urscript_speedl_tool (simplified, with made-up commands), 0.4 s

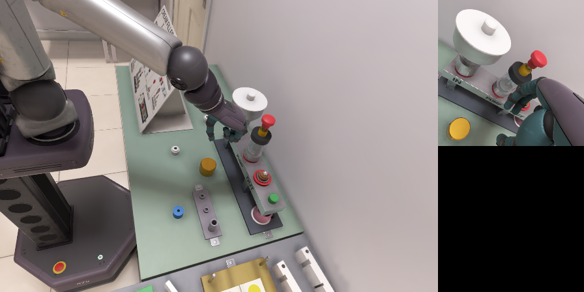R 97 462 430, 0 100 0, 97 0 23, 37, tips 14 21 125, 24 73 125, 6 73 126, -10 40 66, -21 39 59. Base. Camera 1476, 15 75 64, 98 -19 0

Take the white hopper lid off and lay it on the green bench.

speedl(in_tool([0.138, 0.127, -0.126, -0.01, 0.02, 0.14]), a=5)
rq_move(156)
set_thumb([0.000, 0.000, 0.000])
set_index([0.000, 0.000, 0.000])
set_middle([0.000, 0.000, 0.000])
set_ring([0.000, 0.000, 0.000])
set_little([0.000, 0.000, 0.000])
set_base([0.000, 0.000, 0.000])
